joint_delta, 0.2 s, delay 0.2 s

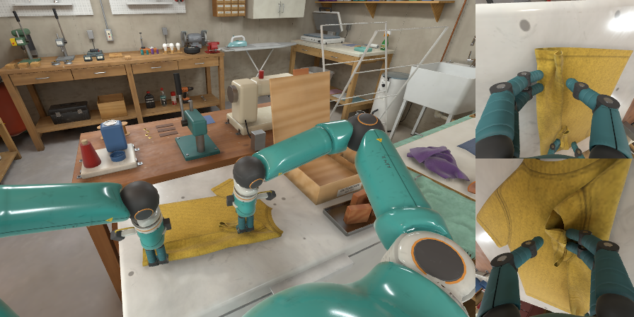R joints 129 59 -86 124 -97 85 104, 477 -93 884, 34 -7 -94, -92 17 -35, 35, tips 0 -26 146, 12 25 147, -12 25 146. L joints 148 72 -112 130 -91 61 76, 468 141 886, 31 -6 -95, 93 -16 32, 35, tips 0 26 145, 12 -25 146, -12 -25 147. Torso joints 356. Base. Camera -8 133 1424, 77 -35 -53, -41 -91 0

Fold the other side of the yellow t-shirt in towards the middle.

R491501496436495486436501t500499500i500500500m500500500 L484503496455493489455501t500500500i500500500m500500500
